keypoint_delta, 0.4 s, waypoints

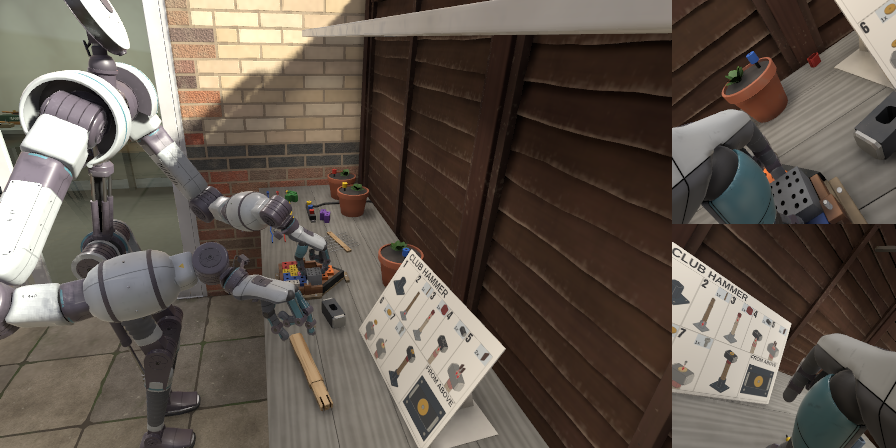R -83 622 739, 42 88 -20, 83 -47 -30, 36, tips 22 19 153, 22 96 155, 8 54 93. L -66 733 1189, 2 100 0, -99 2 -17, 28, tips 22 -24 153, 22 -90 155, 9 -56 79. Base. Camera 1571, 1 42 91, 100 -2 0

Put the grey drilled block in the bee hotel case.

R500500500496502502504498499t500500500m500500500 L500507500515500502485500498t501486498i502514497m500501500 B500500500
